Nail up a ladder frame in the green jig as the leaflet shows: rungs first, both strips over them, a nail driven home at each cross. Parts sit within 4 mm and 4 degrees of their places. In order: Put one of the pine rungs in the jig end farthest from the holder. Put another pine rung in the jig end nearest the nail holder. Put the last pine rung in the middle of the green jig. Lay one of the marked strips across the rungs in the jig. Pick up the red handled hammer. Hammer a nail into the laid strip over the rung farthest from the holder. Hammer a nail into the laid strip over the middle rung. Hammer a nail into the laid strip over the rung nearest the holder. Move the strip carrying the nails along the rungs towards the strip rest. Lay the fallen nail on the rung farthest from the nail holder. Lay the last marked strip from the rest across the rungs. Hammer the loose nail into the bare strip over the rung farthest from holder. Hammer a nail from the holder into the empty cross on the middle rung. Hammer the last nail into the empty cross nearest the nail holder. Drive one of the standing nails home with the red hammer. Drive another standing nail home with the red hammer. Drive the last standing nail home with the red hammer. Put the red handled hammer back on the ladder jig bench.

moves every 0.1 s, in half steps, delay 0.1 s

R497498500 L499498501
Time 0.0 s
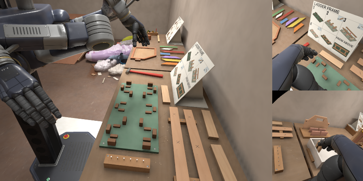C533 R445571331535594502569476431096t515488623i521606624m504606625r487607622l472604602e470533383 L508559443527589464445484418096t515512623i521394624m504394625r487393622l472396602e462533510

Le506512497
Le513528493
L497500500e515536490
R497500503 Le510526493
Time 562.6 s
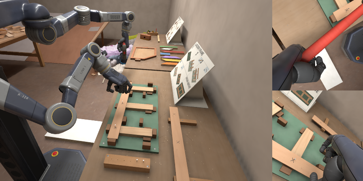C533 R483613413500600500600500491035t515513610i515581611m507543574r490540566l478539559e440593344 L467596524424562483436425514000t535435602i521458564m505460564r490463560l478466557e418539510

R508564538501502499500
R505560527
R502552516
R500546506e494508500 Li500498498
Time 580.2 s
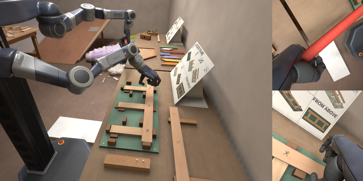C533 R522620446501600505599500487035t515512611i515581612m506543574r490540566l479539559e447579383 L468597552421561488438422509000t535435602i521458564m505460564r490463560l478466557e420538537

B500505500
B500503500
L496496496500500500500m501499498 B500493500
Ll499493490 B499486500
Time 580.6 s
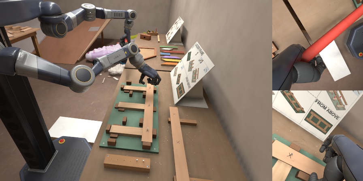C533 R523620448501600505599500487035t515512611i515581612m506543574r490540566l479539559e447579386 L468596555422561488438422509000t535435602i521458564m505460564r490463560l478466557e420538540

L498494490i500498497
Lm500499498
hold
hold
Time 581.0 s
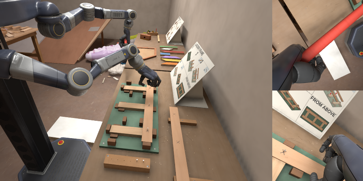C533 R522620443501600505599500487035t515512611i515581612m506543574r490540566l479539559e447579382 L468596549421560489439421507000t535435602i521458564m506460564r490463560l478466557e420538536

hold
hold
Lm499499498
hold
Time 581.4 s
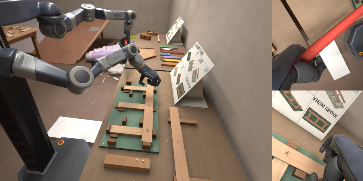C533 R522620445501600505599500487035t515512611i515581612m506543574r490540566l479539559e447579382 L468597552421560489439421508000t535435602i521458564m506460564r490463560l478466557e420538536

hold
hold
R497498497 L497498497500500500500
Lm500499498l500493490
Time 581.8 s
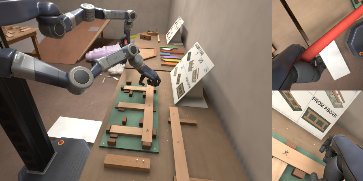C533 R522620444501600505599500487035t515512611i515581612m506543574r490540566l479539559e447579382 L468597551421560489439421508000t535435602i521458564m505460564r490463560l478466557e420538536

hold
hold
hold
hold
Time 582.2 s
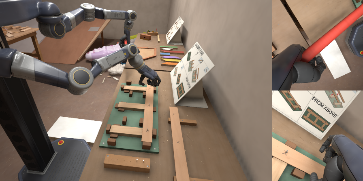C533 R522620444501600505599500487035t515512611i515581612m506543574r490540566l479539559e447579382 L468597551420560490440420506000t535435602i521458564m505460564r490463560l478466557e420538536

Lm501499498
hold
R484500502499504499500t502506496i502493496
R459502508498510496500t502512496i502488496
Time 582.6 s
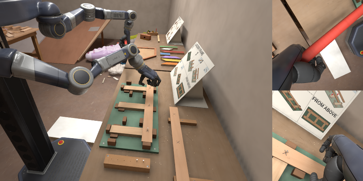C533 R522620444501600505599500487034t515513611i515581611m506543574r490540566l479539559e447579382 L468597551420560490440420506000t535435602i521458564m506460564r490463560l478466557e420538536

R434506514497516494500 Lm500499498
R418508519496520493500t501511499i501489500
R411510523494522494500i501489500
R410510522494522494500i501495500 Lm499499498
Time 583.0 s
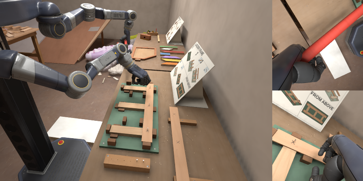C533 R508622448506600502597495474013t517527607i517566608m506543574r490540566l479539559e444584383 L468597551420560490440420506000t535435602i521458564m506460564r490463560l478466557e420538536

R411510520493522493500t501505500i501496500 Li500499498
R411510520493524493500t500501500i500498500e478506540
R418516519494522494500t500498498i501494498m500500499r500500499
R435530516496516496500t500502500i500499500m500500501r500500501 Li500499497
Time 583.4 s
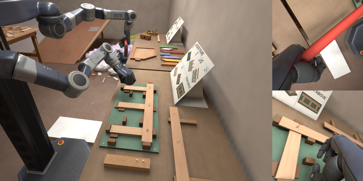C533 R489624453511599496590488458006t517531607i518560608m506543574r490540566l479539559e439588390 L468597551420560490440420506000t535435602i521458564m505460564r490463560l478466557e420538536

R455540510497510497500t500502499i500498499m499500500r500501500
R477540503499506499500t501506498i501496498m500500498r500501498l500501498
R494530500t500501500i500501500m500501500r499500500l500500501 Lm500499498
R499516499t500501501m500500501r500499501l500500501
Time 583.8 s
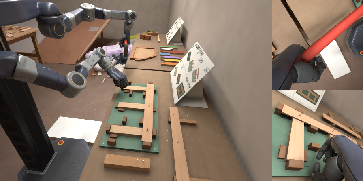C533 R481633455512599493587486452000t518534605i519556606m506543573r490541565l479539558e434591395 L468597551420560490440420506000t535435602i520458564m505460564r490463560l478466557e420538536

Ll499494490
hold
hold
R497512497500502500500 Lm501499498
R499528499500506500500 Ll500493490
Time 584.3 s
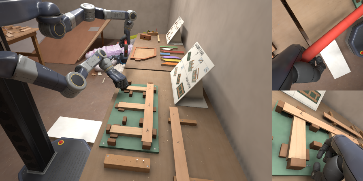C533 R481634456512599493587486452002t518534606i519559607m506543574r490540566l478539560e434592395 L468597551420560490440420506000t535435602i520458564m505460564r490463560l478466557e420538536

R499530499500506500500
R499524499501504499500
R499518499
R497512497 Lm500499498
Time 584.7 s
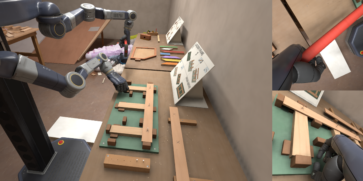C533 R482640456512599493585486449002t518534606i519559607m506543574r490540566l478539560e432593397 L468597551420560490440420506000t535435602i520458564m506460564r490463560l478466557e420538536

hold
Lm499499498
hold
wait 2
R499500499
